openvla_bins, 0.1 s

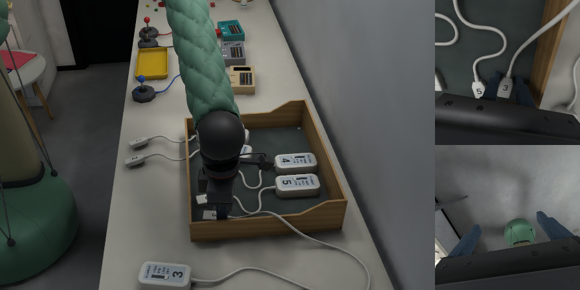R -808 37 648, 3 77 63, -100 7 -4, 110. L 12 144 935, 3 77 64, -10 63 -77, 30. Camera 716, -3 -77 -63

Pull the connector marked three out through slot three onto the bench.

128 128 128 128 128 128 255 128 128 128 128 128 128 28
